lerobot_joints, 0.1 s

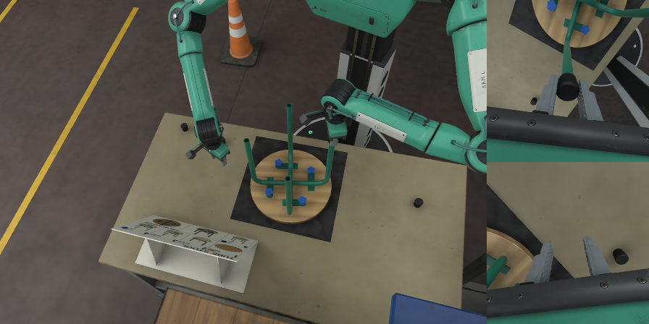R joints 40 41 -80 79 -125 61 52, 515 -285 115, -1 1 -100, -14 -99 -1, 43. L joints 57 35 -90 126 57 -90 38, 364 93 355, -1 0 -100, -80 -60 1, 27. Torso joints 920. Base. Camera 1001 336 1431, -35 -35 -87, -55 83 -12
{"right_j1.pos": 39.6, "right_j2.pos": 40.7, "right_j3.pos": -80.1, "right_j4.pos": 79.2, "right_j5.pos": -124.6, "right_j6.pos": 60.7, "right_j7.pos": 51.9, "right_grip.pos": 39, "left_j1.pos": 56.9, "left_j2.pos": 35.2, "left_j3.pos": -90.4, "left_j4.pos": 126.4, "left_j5.pos": 57.3, "left_j6.pos": -90.2, "left_j7.pos": 38.3, "left_grip.pos": 25, "t1.pos": 920.1, "forward.pos": 0.0, "left.pos": 0.0, "turn_left.pos": 0.0}

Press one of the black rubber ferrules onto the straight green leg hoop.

{"right_j1.pos": 39.6, "right_j2.pos": 40.7, "right_j3.pos": -80.1, "right_j4.pos": 79.1, "right_j5.pos": -124.5, "right_j6.pos": 60.7, "right_j7.pos": 51.9, "right_grip.pos": 39, "left_j1.pos": 56.7, "left_j2.pos": 35.3, "left_j3.pos": -90.6, "left_j4.pos": 126.1, "left_j5.pos": 56.9, "left_j6.pos": -89.7, "left_j7.pos": 38.0, "left_grip.pos": 16, "t1.pos": 920.1, "forward.pos": 0.1, "left.pos": 0.1, "turn_left.pos": 0.0}
